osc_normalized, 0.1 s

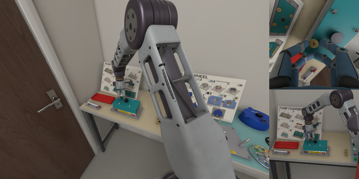R 881 79 101, 1 0 -100, -99 12 -1, 24, tips 19 -20 147, 18 20 147, -18 8 143, -18 -8 143. Base. Head -18 33. Camera 297 162 541, 80 -26 -54, -31 -95 0

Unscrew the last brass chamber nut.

[0.005, -0.001, 0.002, 0.000, 0.000, -0.061, 0.48, -0.003, -0.007, 0.000, 0.000, 0.000, 0.000, 0.000, 0.031, 0.009, 0.000, -0.031, 0.009, 0.000, 0.000, 0.000, 0.000, 0.000]
